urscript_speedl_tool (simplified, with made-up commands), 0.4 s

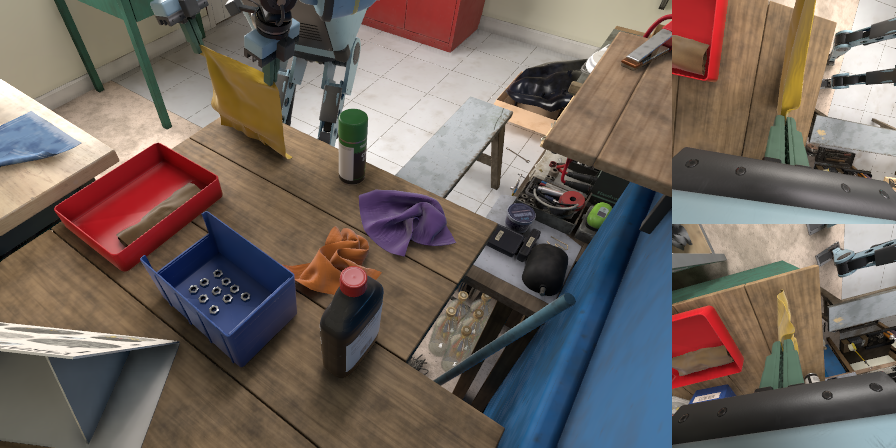R -327 514 1003, 19 98 -7, 60 -6 80, 2. L -145 514 867, -17 97 20, 60 -6 80, 2. Base. Camera 750, -1 75 66, 100 1 0

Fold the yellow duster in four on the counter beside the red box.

right: speedl(in_tool([0.011, -0.096, 0.063, -0.11, 0.00, 0.04]), a=5)
right: rq_move(255)
left: speedl(in_tool([-0.016, -0.095, 0.065, -0.11, 0.00, -0.03]), a=5)
left: rq_move(254)
set_base([0.000, 0.000, 0.000])
